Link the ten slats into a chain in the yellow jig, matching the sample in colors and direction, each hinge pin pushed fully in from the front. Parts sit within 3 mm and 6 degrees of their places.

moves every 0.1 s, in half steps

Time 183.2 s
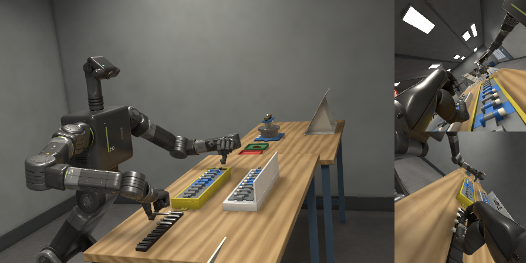C511 R450636608509597524533474591001t519534606i519557608m507544564r491541557l479541552e366584584 L510623720478558421515582556022t517478607i517427608m507456574r490460566l479461559e461624807

R523478635495500503500t500502499i500498499m500501501r499501501l500500501e515492499 L491498482
R524492644495500503500i500497499m500500503r500500502e527502500 L497498495
R525498645496500500500t500503499e546506503
R525498645496500500500i501496498m500500501e557504504
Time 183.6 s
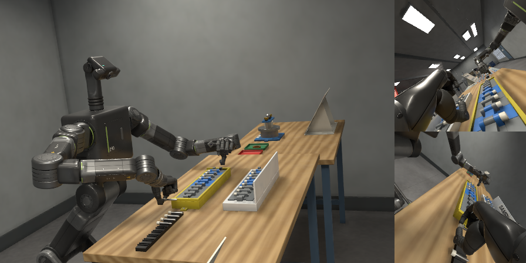C511 R455635636507598520534479592001t518534606i518557608m507544566r490541559l478541553e372583584 L509623718478558421515582556022t517478607i517427608m507456574r490460566l479461559e461624806

R524498644496500502500t500504498m500500499r500501499e573506509
R523498646495500503500i501495498m500501498l500500499e587504514
R525498645494500501500t501505498m500501498r499501498l500501498e599500522
R525498645496500500500m500501498e611496533
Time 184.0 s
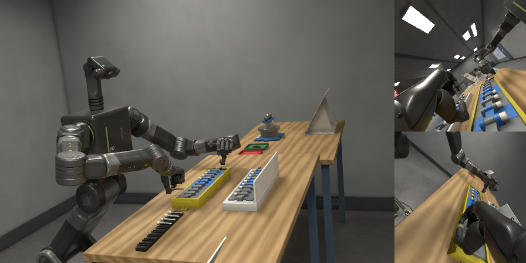C511 R461635665506599516534483593002t518534606i519556608m507545564r490542557l478541552e389584586 L509622718478558421515582556022t517478607i517427608m506456574r490460566l479461559e461624806

R525496645496500500500i501495497r500501498
R524498644494500501500
R524498644494500501500
R526508619e603494573 L497498499
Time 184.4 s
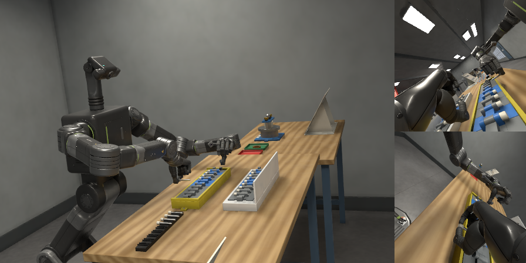C511 R466635694504599512534487593002t519534606i519556608m507545564r490543556l478542551e414582598 L510623718478558421515582556022t517478607i517427608m507456574r490460566l479461559e461624806

R524524579497500499500
R522530532
R516518506
R511504495i501496498m500500499
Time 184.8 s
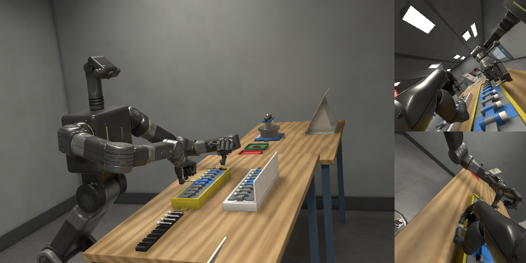C511 R470640701504599511534488593002t519534606i519556608m507545563r490543556l478542551e424584606 L510623718478558421515582556022t517478607i517427608m507456574r490460566l479461559e461624806

Rt500503499i500497499m500499501r500499501l501500501
Rm500499502r500499502l501499502
Rm500499503r500499503
Rm500500503l500499502
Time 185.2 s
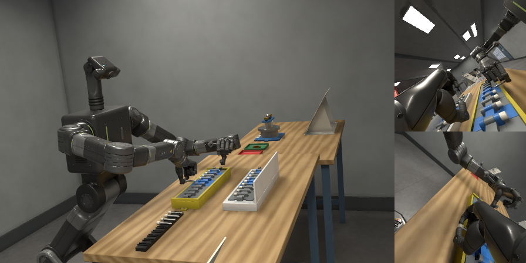C511 R471640701505599511534488593001t518534607i518556609m507544566r490542559l479541553e424584606 L510623718478558421515582556022t517478607i517427608m506456574r490460566l479461559e461624806

hold
hold
R496498497
Rm499500501r500499501l501500501
R496498497
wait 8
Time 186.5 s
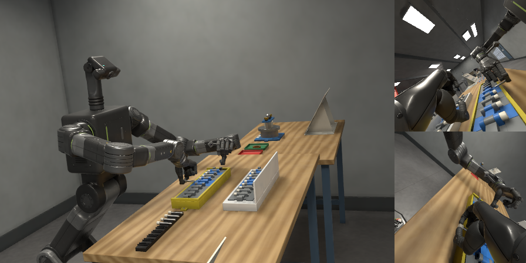C511 R471640701505599511534488593001t518534607i518556609m506544568r490541560l479540555e423584606 L510623718478558421515582556022t517478607i517427608m506456574r490460566l479461559e461624806

R503498496501506502500
R506498495503510505500
R510498493
R512498492
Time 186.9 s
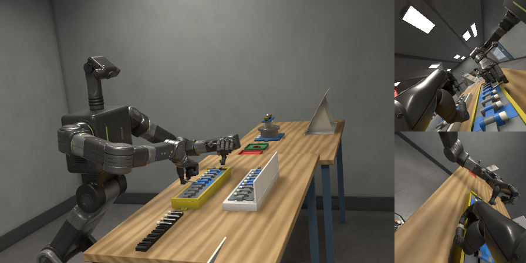C511 R472640700503599512538488592001t518534607i518556609m506544568r490541560l479540555e423584606 L510623718478558421515582556022t517478607i517427608m507456574r490460566l479461559e461624806

R516498492
R521498492
R528498489
R530498488
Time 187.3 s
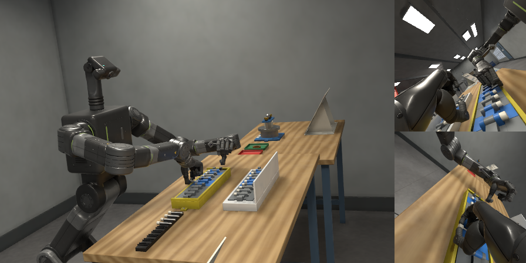C511 R477640698503599512538488592001t518534607i518556609m506544568r490541560l479540555e424585606 L510623718478558421515582556022t517478607i517427608m507456574r490460566l479461559e461624806

R527498487
R522498490t500502499i500498498
R514498493t500501500i500499500
R506498495t500499500i500501500
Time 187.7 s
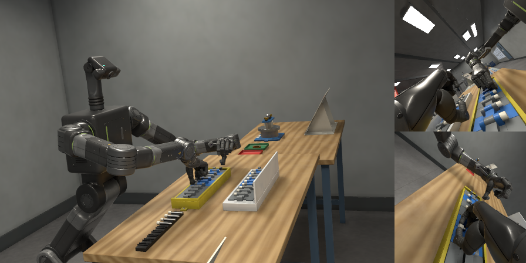C511 R482640696503599512538488592002t518534607i518557609m506544568r490541560l479540555e425586608 L510623718478558421515582556022t517478607i517427608m507456574r490460566l479461559e461624806

R499498498t500499500i500501500
R491498500t500498500i500502500
R482498504495496498500t500497501i499502500
R476496500490494498500t500495500i499506500m500500501r500500501l500500501e504478500
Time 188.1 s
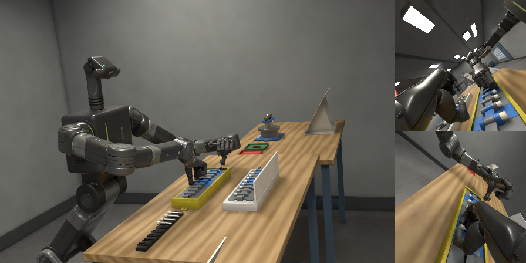C511 R480640697503599510536490593006t518531607i518560609m506544568r490541560l479540555e425586607 L510623718478558421515582556022t517478607i517427608m506456574r490460566l479461559e461624806

R476498492489494501500t500497499m500499503r500500502l500500502
R481498478488498503500t500500499i500504499m500499504
R499500474t499501500i500501499r500500502l500500502
R513498481m500500502r500500502
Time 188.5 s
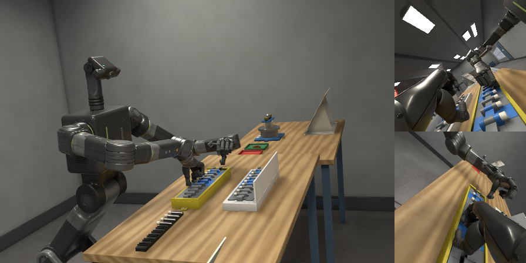C511 R478640693502600504535496594009t518529607i518564608m506543572r490541563l479540557e425582606 L510622718478558421515582556022t517478607i517427608m507456574r490460566l479461559e461624806

R513500490m500500502l500500502
Rr500500502
R500498500m500501502l500499501
hold
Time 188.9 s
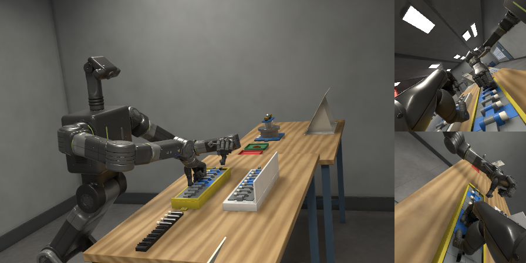C511 R480640692501600504535496594010t517529607i518564608m506543574r490541565l479540559e425583607 L510623718478558421515582556022t517478607i517427608m506456574r490460566l479461559e461624806

R499498498r500499501l500499501
hold
hold
R495470498i500499500
R490442494
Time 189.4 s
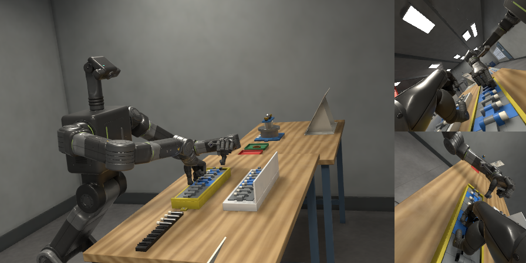C511 R480639692501600504535496594010t517529607i518564608m506544574r490540566l478539560e425582607 L510623718478558421515582556022t517478607i517427608m507456574r490460566l479461559e461625806

R480430458504500498500e467466467
R468440415505500497500
R458462378510500497500
R453484365510500497500
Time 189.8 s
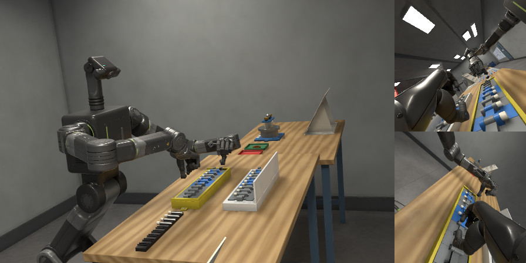C511 R473627675504600508535491593010t517529607i518564608m506544574r490540566l478539560e412578596 L510622718478558421515582556022t517478607i517427608m507456574r490460566l479461559e461624806

R454498358510498497500e380518440
R456500357510498497500e385512453
R456500357512500497500e387508463
R454502358510500497500 Le504496503
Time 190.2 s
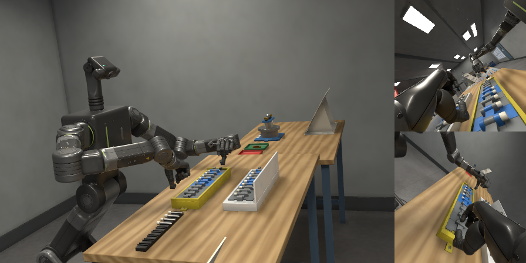C511 R466627650506599515535484592010t517529607i518564608m506544574r490540566l478539560e388581586 L510623718478558421515582556022t517478607i517427608m506456574r490460566l479461559e461624806

R455500360510500497500
R455500360510500497500
R454504358510500497500
R456510366510498497500
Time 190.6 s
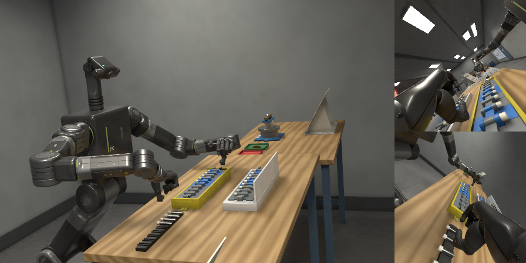C511 R456627618509597523534476591010t517529607i518564608m506544574r490540566l478539560e371582583 L509622718478558421515582556022t517478607i517427608m507456574r490460566l479461559e461624806

R468530400508498498500
R479550437
R491546471
R497526493500500500500
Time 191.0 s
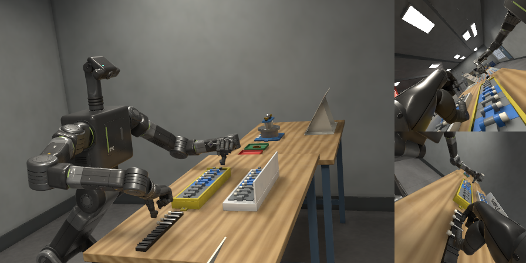C511 R452635606510596526533472590010t517529607i518564608m506544574r490540566l478539560e368584584 L509623718478558421515582556022t517478607i517427608m507456574r490460566l479461559e461624806

hold
R499500503
hold
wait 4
R500498504
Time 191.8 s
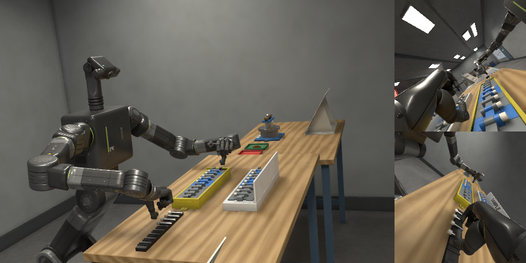C511 R452636606510596526533472590010t517529607i518564608m506544574r490540566l478539560e368584584 L509622718478558421515582556022t517478607i517427608m507456574r490460566l479461559e461624806

hold
hold
hold
R496518502
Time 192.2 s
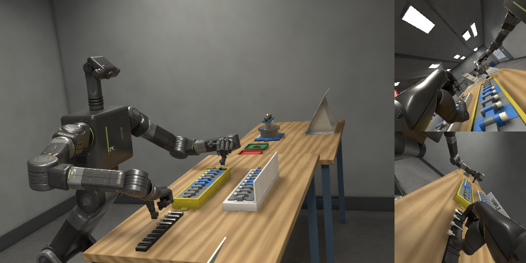C511 R452636607510596526533472590010t517529607i518564608m506544574r490540566l478539560e368584584 L509622718478558421515582556022t517478607i517427608m507456574r490460566l479461559e461624806

R492538502e500502500
R492546502
R495540503
R499528503
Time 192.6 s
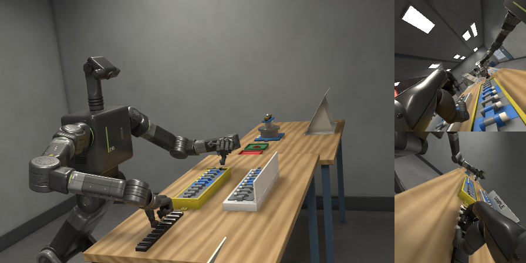C511 R451644607510596526533472590009t518530606i518564608m506544574r490540566l478539560e369586584 L509622718478558421515582556022t517478607i517427608m507456574r490460566l479461559e461624806

R499518503498500501500
R503512501
R503504501t498503500i500497500
Rt498505500i500495500
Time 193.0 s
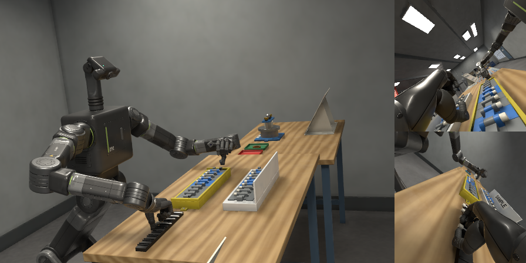C511 R451646607509596525534473590007t519531607i518562608m506544574r490540566l478539560e369586584 L509622718478558421515582556022t517478607i517427608m506456574r490460566l479461559e461624806

Ri500495500
Ri501495500
Ri501495500
Rt498498500i500497500
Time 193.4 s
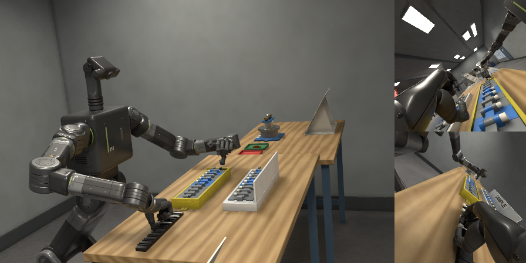C511 R450647607509596526534473590003t519533607i519558609m506544574r490540566l478539560e369586584 L509622718478558421515582556022t517478607i517427608m507456574r490460566l479461559e461624806

Rt499501498i500498498m500500499l501500499
Rt499504497i500497497m500500497r500500497l501500497
hold
Rt499505498i501496498m500500497r500500497l501500497
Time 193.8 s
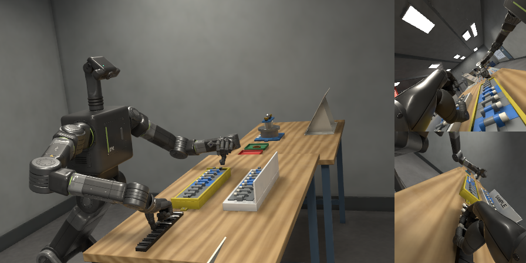C511 R451647607509596526534473590002t519534606i519557607m506544572r491540563l479539557e369586584 L509622718478558421515582556022t517478607i517427608m507456574r490460566l479461559e461624806

Rm500500497r500500497l501500497
Rm500500497
Rm500500497r499500497l500500498
R504492503m500500497r499500497l500500498 L499498498
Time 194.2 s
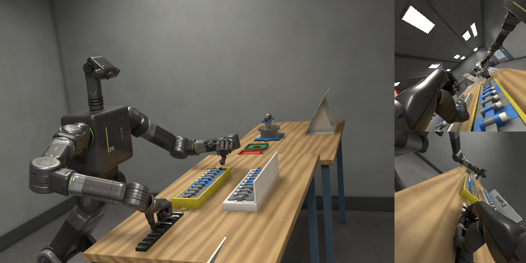C511 R451647607509596526534473590001t519534606i519557607m506544568r491540560l480539554e369587584 L509622718478558421515582556022t517478607i517427608m507456574r490460566l479461559e461624806

R504468503 L493498486
R503444510498498501500m500500497r500501498l500501498 L488498470497502499500
R506438546496498500500 L484498461
R512448590495498503500t500502499i500497499m500501498l500501499 L484498461
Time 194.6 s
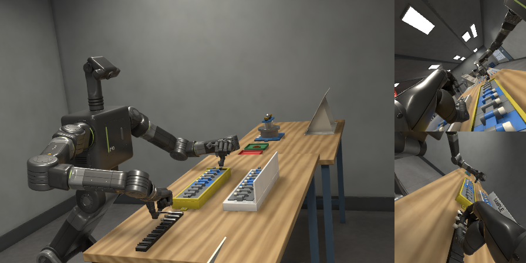C511 R452639610509597524533474591001t518534606i519557607m506544565r490540558l479540552e368584584 L508622713478557421515582555022t517478607i517427608m507456574r490460566l479461559e462626804

R517470623495500503500t500501500m500501500r500502500l500501500 L489498477
R520486639495500503500m500500502r500501501l500500502e531494501 L495498489
R519496646494500501500m500499503r500501502
R519498646494500501500t500502499 L498498501
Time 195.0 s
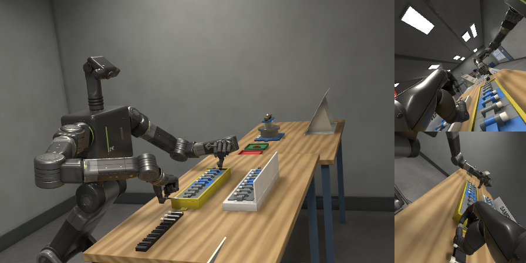C511 R455635636507598520534479592002t518534606i518557608m506544566r490541559l478540553e374583584 L506622709478557421515582555022t517478607i517427608m507456574r490460566l479461559e462626802

R518498644494500501500
R520498643495500503500t500503498i501496498m500500499r500500499e590502517
R520498643494500501500t500504498m500501498l500501499e603496526
R518498644494500501500i501495497r499501498l500501498e613492537
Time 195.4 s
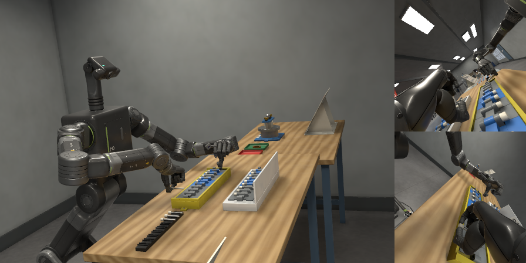C511 R460635668505599515534484593001t518534606i519557608m506544565r490542558l478541553e391584587 L506622709478557421515582555022t517478607i517427608m507456574r490460566l479461559e462626802

R518498644494500501500m500501498e618492548
R518502635495500503500t501504499i501495498r500501498l500501498e616494558
R521516596m500500498e589502553
R521530550
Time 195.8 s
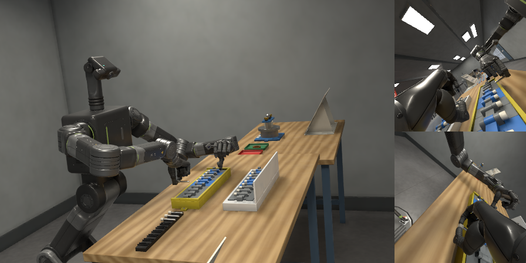C511 R465638692503599511534488593002t519534606i519556608m506545563r490543556l478542551e414583598 L506623709478557421515582555022t517478607i517427608m506456574r490460566l479461559e462626802

R518524514499500498500
R511510499
R505500496t500503499i500497499m500500501r500500501l501499501
Rt500502499m500500503r500499502l501499502
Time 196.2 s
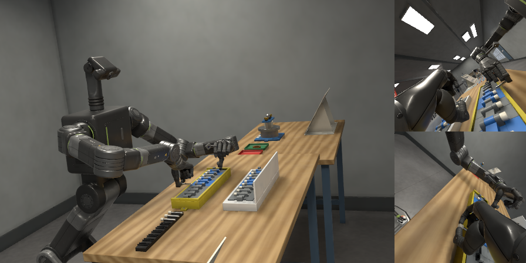C511 R467640692504599511533488594002t519534607i519556609m506545563r490543557l478541551e416585600 L506622709478557421515582555022t517478607i517427608m507456574r490460566l479461559e462626802

Rm500499504r500499503l501499503
hold
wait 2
L497498499
R496498497
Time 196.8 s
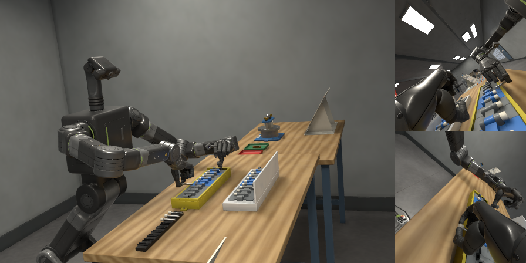C511 R467640692504599511533488594001t519534607i518556609m506544567r490542559l479541554e416585600 L506622709478557421515582555022t517478607i517427608m507456574r490460566l479461559e462626802

hold
hold
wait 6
R501498497499506498500
R506498495499510498500
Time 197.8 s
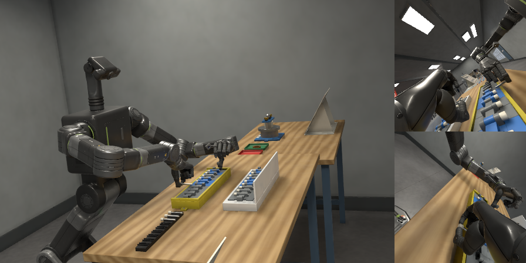C511 R467640692504599511534488593001t519534607i518556609m506544567r490542559l479541554e416584599 L506622709478557421515582555022t517478607i517427608m507456574r490460566l479461559e462627802

R510498493
R514498493
R520498491
R523498491
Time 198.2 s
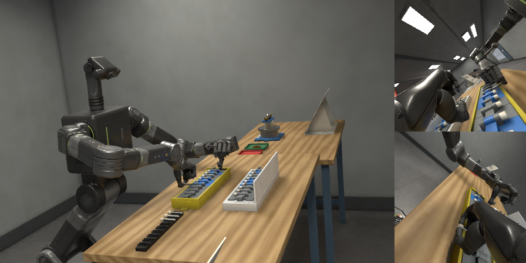C511 R470640691505599510537488592001t519534607i518556609m506544567r490542559l479541554e416585600 L506622709478557421515582555022t517478607i517427608m507456574r490460566l479461559e462627802

R526498490
R528496489
R527496487
R523498489i500498498m500500501r500500501
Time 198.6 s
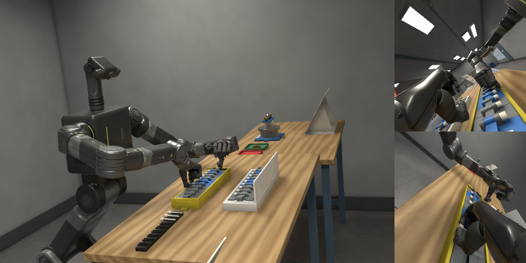C511 R476640688505599510537488592001t519534607i518556609m506544567r490542559l479541554e418585601 L506622709478557421515582555022t517478607i517427608m507456574r490460566l479461559e462627802

R514498493t500501500i500499500r500500501
R505498497t500499500i500501500m500500499r500500499
Rt500498500i500501500m500500499r500500499
R494498501t500498500i500502500
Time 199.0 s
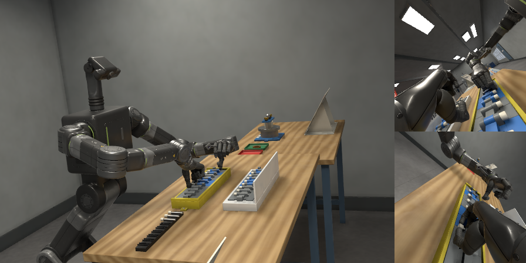C511 R479640687505599510537489592003t519533607i518558609m506544566r490542559l479541554e418586602 L506622709478557421515582555022t517478607i517427608m507456574r490460566l479461559e462627802

R484498503498498501500t500497500i500502500
R475496503495494503500t500496500i499506499m500500502r500500501l500500501
R474496492491494504500t499498500m500500504r500499503l500499502e502478499
R482498480489498505500t499500500m500500506r500498503l500499504e498478496
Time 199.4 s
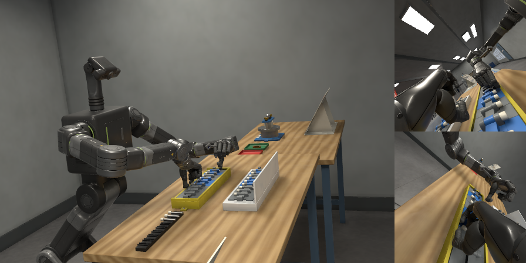C511 R476640688504600508535491593009t519529607i518562608m506544567r490542560l479541555e418584601 L506622709478557421515582555022t517478607i517427608m507456574r490460566l479461559e462626802

R500500476491500504500m500500505r500498503
R515500480r500499503l501499503
R515498489m500500502l500500501
Rl500500501
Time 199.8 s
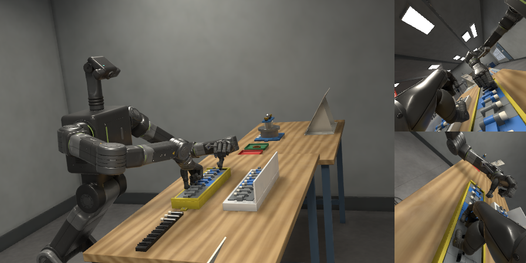C511 R476640683501600503535497594009t518530607i518564608m506543573r490540565l479539559e418583601 L506623709478557421515582555022t517478607i517427608m507456574r490460566l479461559e462626802

Rr500501501
hold
R499498498i500499500
R497484499
R494458501
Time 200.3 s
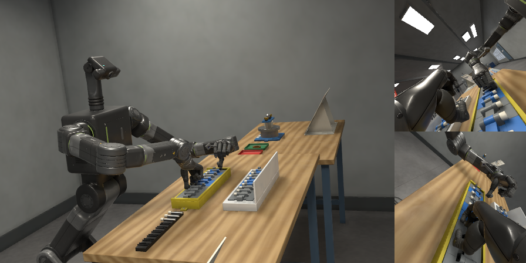C511 R476639683501600503535497594009t518530607i518564608m506543574r491540565l478539559e418582601 L506622709478557421515582555022t517478607i517427608m507456574r490460566l479461559e462626802

R486438480502500499500
R473436440505500497500
R465452399509500496500e411494443
R459474373513500496500e389506440
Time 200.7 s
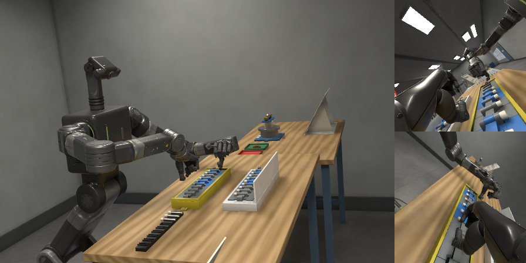C511 R473629676503600505535494594009t518530607i518564608m506543574r491540565l478539559e408579594 L506622710478557421515582555022t517478607i517427608m507456574r490460566l479461559e461626802

R457494363514500498500e382512448
R458500361513500496500
R458500361512500497500
R459502362512500497500
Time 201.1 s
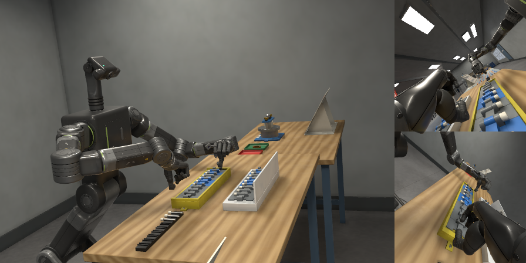C511 R464627645507598516535483592009t518530607i518564608m506543574r491540565l478539559e384582585 L506622709478557421515582555022t517478607i517427608m507456574r490460566l479461559e462626802

R460502364512500497500
R459506362513500496500e435498493
R463520385512498497500
R474544422
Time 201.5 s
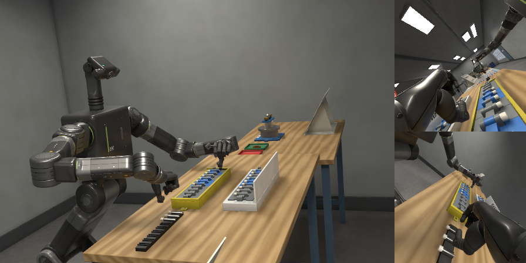C511 R457628621510597524534474590009t518530607i518564608m506543574r491540565l478539559e370582583 L506622709478557421515582555022t517478607i517427608m507456574r490460566l479461559e462626802

R488550461502498499500
R497534488500500500500
R500514500
hold
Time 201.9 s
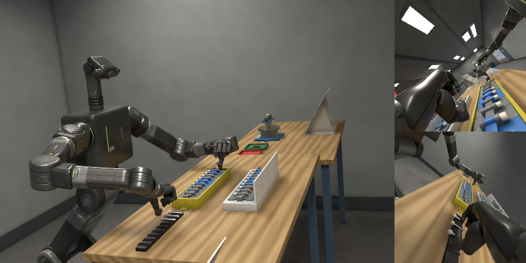C511 R455636614510596526533472590009t518530607i518564608m506543574r491540565l478539559e370584584 L506622709478557421515582555022t517478607i517427608m506456574r490460566l479461559e461626802

hold
hold
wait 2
R500498504
hold
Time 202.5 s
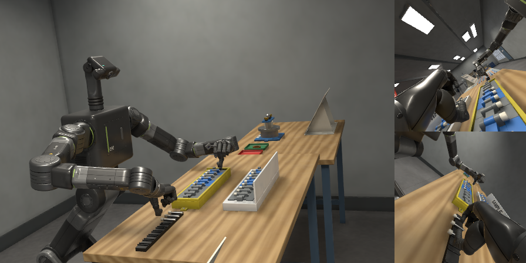C511 R455636614510596526533472590009t518530607i518564608m506543574r491540565l478539559e370585584 L506622709478557421515582555022t517478607i517427608m507456574r490460566l479461559e461626802

hold
hold
R496516502
R492536502501500502500
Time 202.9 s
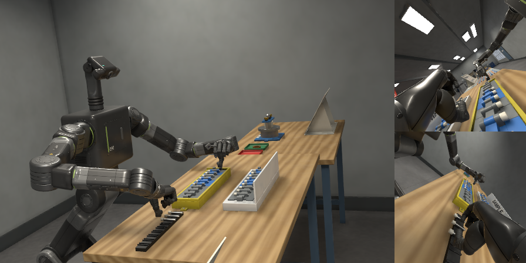C511 R454639614510596526533472590009t518530607i518564608m506543574r491540565l478539559e370585584 L506622709478557421515582555022t517478607i517427608m507456574r490460566l479461559e461626802

R492544502
R497538504
R500524504
R499516503
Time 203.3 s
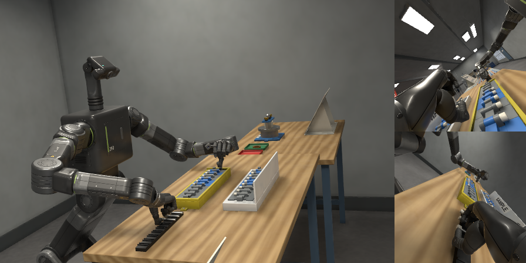C511 R453645615509596526534472590009t519530606i518564608m506543574r491540565l478539559e370587584 L506622709478557421516582555022t517478607i517427608m507456574r490460566l479461559e461626802

Rt498500500
R502502499498500501500t498503500i500497500
R502500499500500500500t499505500i501495500
Ri501495500
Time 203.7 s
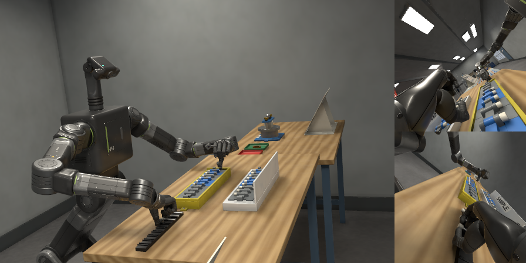C511 R453646614509596526534473590004t519533607i518560608m506543574r491540565l478539559e370588584 L506622709478557421515582555022t517478607i517427608m506456574r490460566l479461559e461626802

Rt498503500i500495500
R504496503500498500500t498497500i500495500
Rt498498499i500499499
Rt499502498i501498498m500500499
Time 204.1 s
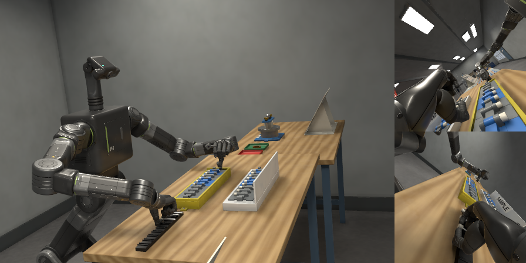C511 R453646615509596526534472590004t519532606i518557608m506543574r491540565l478539559e371588584 L506622709478557421515582555022t517478607i517427608m507456574r490460566l479461559e461626802

Rt499506498i501497498m500500497r500500497l501500497
Rt499504498
Rt498504498i500496498m500500497
Ri500495498m500500497r499500497l500500498
